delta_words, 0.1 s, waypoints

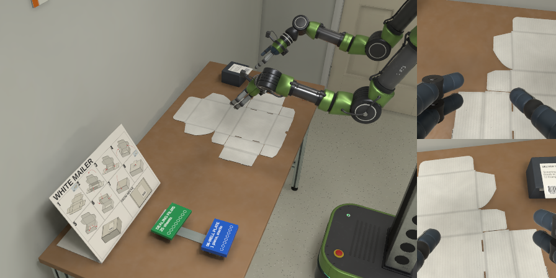R 247 1014 1809, -59 77 26, 40 0 92, 92, tips 0 -55 145, 12 54 147, -12 54 147. L 118 1011 1479, -59 77 26, 40 0 92, 45, tips 0 32 145, 12 -30 147, -12 -30 147. Base. Camera 2063, 0 63 77, 100 0 0

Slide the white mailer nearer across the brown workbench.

R left 1 down 28 tipaway 0 close 1t500500500i500500500m500500500 L left 1 down 28 away 1 tipaway 0 open 1t500500500i500500500m500500500 B501500500
